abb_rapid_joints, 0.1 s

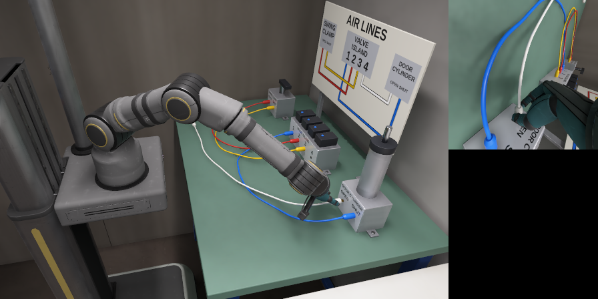R joints 36 55 7 71 -125 -47 -4, 622 -202 44, 76 -20 -62, -1 95 -31, 3, tips 13 27 104, 14 49 105, 5 38 53. Torso joints 577. Base. Camera 198 -746 655, 17 80 -58, 98 -21 0
MoveAbsJ [36.0,55.3,7.0,71.5,-125.3,-47.3,-4.1], vmax, fine, tool0;
g_MoveTo 3.5;
Set_thumb [13.1,27.4,104.0];
Set_index [13.6,49.0,105.0];
Set_middle [5.4,37.9,52.9];
Set_torso [576.6];
Set_base [0.0,0.0,0.0];

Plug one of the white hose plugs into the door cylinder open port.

MoveAbsJ [35.3,56.6,6.8,69.2,-125.4,-47.4,-3.1], vmax, fine, tool0;
g_MoveTo 0.0;
Set_thumb [14.6,44.6,98.0];
Set_index [16.2,31.9,97.9];
Set_middle [5.4,38.0,52.8];
Set_base [0.2,-0.2,0.0];
